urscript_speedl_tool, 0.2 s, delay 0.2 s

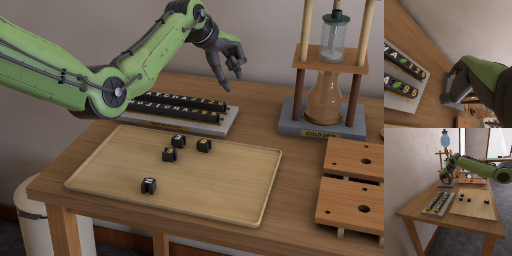R 95 476 1085, 38 91 -12, 45 -7 89, 34, tips 15 13 124, 15 81 126, 6 44 74, -10 40 66. Base. Camera 596, 0 49 87, 100 0 0

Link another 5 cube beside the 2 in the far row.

halt
